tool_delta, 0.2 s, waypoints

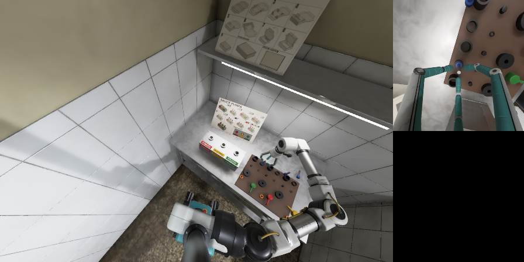R 546 1009 358, 0 100 0, -76 0 -65, 32, tips 0 -22 200, 19 11 200, -20 11 200. Base. Camera 1097, -1 84 53, 100 1 0

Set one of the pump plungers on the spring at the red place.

R500500525501499500499t500500500i499500500m500500500 B500500500
